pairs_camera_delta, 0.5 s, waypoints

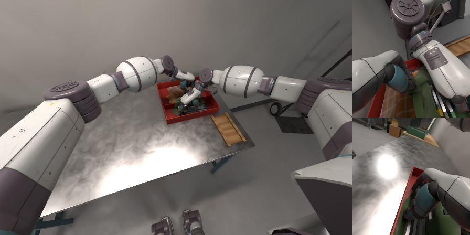R 75 -27 808, 3 74 67, -98 16 -14, 45, tips 21 13 153, 21 103 155, 9 55 93. L 87 -171 840, 18 64 75, -92 38 -11, 0, tips 20 -48 151, 25 -66 153, 8 -56 79. Base. Head -14 54. Camera 673, 0 -58 -81

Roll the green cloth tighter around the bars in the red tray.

R: position x=-2 y=-2 z=+3 rotation rx=+1.0 ry=+1.2 rz=+2.5 grip=+1 thumb thumb_x=+0 thumb_y=+0 thumb_z=+0 index index_x=+0 index_y=-1 index_z=+0 middle middle_x=+0 middle_y=+0 middle_z=+0 | L: position x=+0 y=+0 z=+0 thumb thumb_x=+5 thumb_y=-28 thumb_z=-12 index index_x=+5 index_y=+26 index_z=-12 middle middle_x=+0 middle_y=+0 middle_z=+0 | base forward=+0 left=+0 turn_left=+0.0 | head pan=+0.1 tilt=+0.0
